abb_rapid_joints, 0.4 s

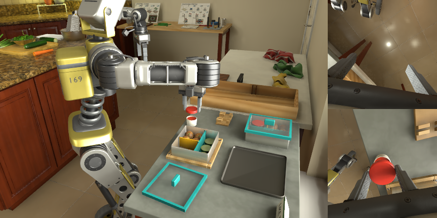R joints 90 26 -102 104 -93 79 31, 402 -62 85, 0 0 -100, 74 -67 0, 55. L joints 0 110 17 136 -64 87 -132, 274 296 250, 0 0 -100, 0 100 0, 110. Torso joints 423. Base. Camera -46 -1061 637, 27 85 -45, 95 -32 -4
T_ROB_R: MoveAbsJ [89.7,25.9,-101.7,104.1,-93.2,78.5,30.9], vmax, fine, tool0;
T_ROB_R: g_MoveTo 54.7;
T_ROB_L: MoveAbsJ [0.0,110.3,17.3,136.0,-63.7,86.8,-131.6], vmax, fine, tool0;
T_ROB_L: g_MoveTo 110.0;
Set_torso [423.0];
Set_base [0.0,0.0,0.0];

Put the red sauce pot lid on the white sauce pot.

T_ROB_R: MoveAbsJ [88.6,25.7,-102.4,103.6,-94.4,77.6,30.8], vmax, fine, tool0;
T_ROB_R: g_MoveTo 44.7;
Set_base [-0.3,0.0,0.0];
